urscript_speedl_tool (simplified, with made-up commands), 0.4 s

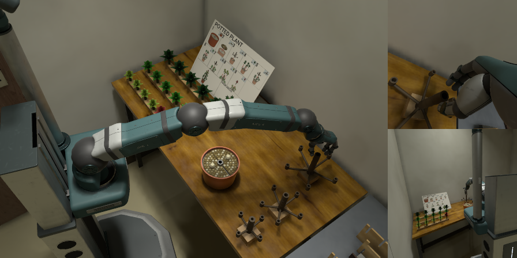R 453 1049 753, 1 100 -5, 98 0 21, 36, tips 15 21 125, 24 72 125, 6 73 125. Base. Camera 1976, 0 77 64, 100 0 0

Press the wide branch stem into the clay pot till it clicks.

speedl(in_tool([0.005, 0.001, 0.099, 0.00, 0.00, 0.00]), a=5)
rq_move(161)
set_thumb([0.000, 0.000, 0.000])
set_index([0.000, 0.000, 0.000])
set_middle([0.000, 0.000, 0.000])
set_base([0.000, 0.000, 0.000])
